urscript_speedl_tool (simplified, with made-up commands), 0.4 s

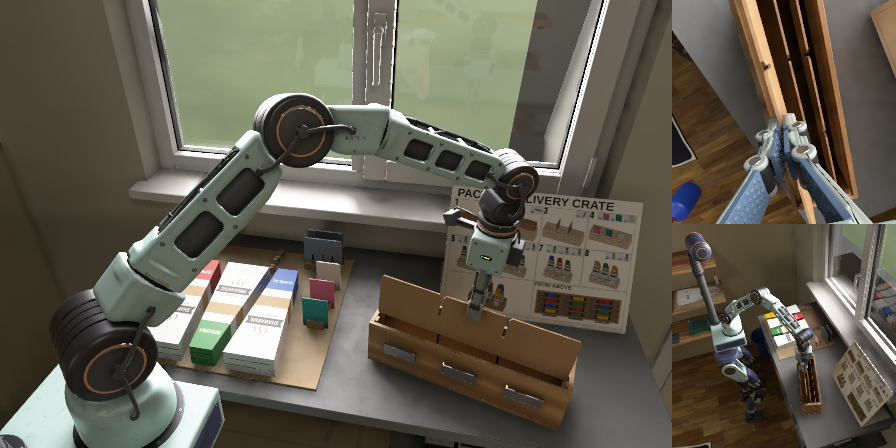R 256 643 690, -4 100 1, 45 0 89, 2. Base. Camera 846, 0 55 84, 100 1 0

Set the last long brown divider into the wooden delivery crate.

speedl(in_tool([0.005, -0.002, 0.020, 0.00, -0.09, 0.00]), a=5)
rq_move(255)
set_base([0.000, 0.000, 0.000])
